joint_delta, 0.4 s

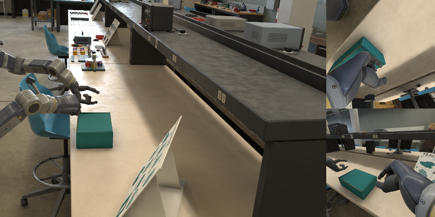R joints 84 41 -73 124 74 -58 21, 446 -144 1112, 20 70 -69, 92 10 37, 0, tips 15 36 125, 16 58 126, 7 44 74, -10 40 66, -22 39 60. L joints 62 69 -90 109 42 -63 -132, 574 236 1038, 98 -8 -17, 18 6 98, 21, tips 15 -21 124, 15 -72 126, 6 -44 74, -10 -40 66, -21 -39 60. Torso joints 631. Base. Camera 415 -1544 1623, 26 91 -33, 97 -25 7

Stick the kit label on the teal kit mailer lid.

R499501501500500500501499t500500500i500500500m500500500r500500500l500500500 L500501496495496503451499t500500500i499499499m500500499r500500500l500499500
